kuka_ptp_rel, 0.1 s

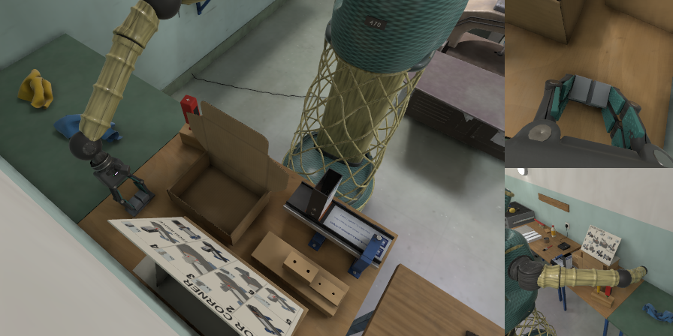R joints 79 46 66 53 -43 -61 -98, 879 -461 36, 3 47 -88, 100 -6 0, 60. Torso joints 826. Base. Camera 1102 125 988, -46 -27 -84, -51 86 0

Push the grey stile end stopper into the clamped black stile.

PTP_REL {A1 0.37, A2 0.16, A3 -0.12, A4 0.25, A5 -0.04, A6 -0.15, A7 0.17}
GRIP(50.7)
